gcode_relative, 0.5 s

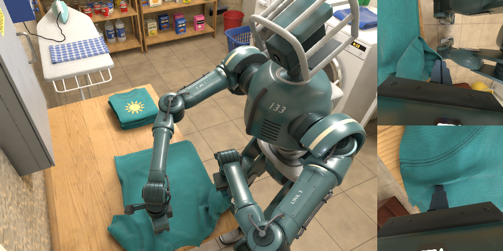R 511 61 14, 1 1 -100, -12 -99 -1, 0. L 224 47 27, -15 -1 -99, -95 27 15, 2. Base. Camera 622 536 928, -31 -67 -68, -91 42 0

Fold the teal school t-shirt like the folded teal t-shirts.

T1 G91 G1 X4.5 Y-0.4 Z0.0
T2 G91 G1 X-2.0 Y1.0 Z0.7 A-0.1 B0.6 C-0.7 S4.3
